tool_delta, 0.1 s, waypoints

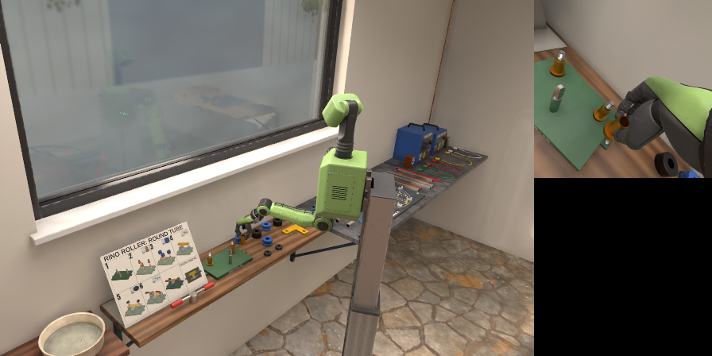R -65 1129 1843, 0 100 3, -89 -1 46, 13, tips 15 34 123, 25 63 125, 5 61 124, -10 43 56. Base. Camera 1243, 2 40 92, 100 -5 0

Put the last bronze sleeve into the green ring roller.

R585507463499504478487t502522491i497486495m500489495r500499501 B500500499
